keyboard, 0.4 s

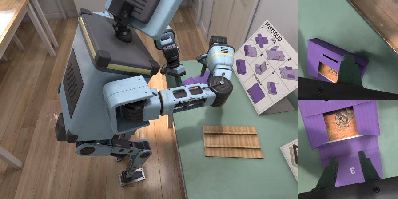R 261 852 826, -15 98 -11, -58 0 82, 41. L 118 873 786, 26 89 -38, -50 47 73, 0. Base. Camera 918, -5 78 62, 100 6 0

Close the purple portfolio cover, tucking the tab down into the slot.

R> d68 f22 w55 i6 l9 x41
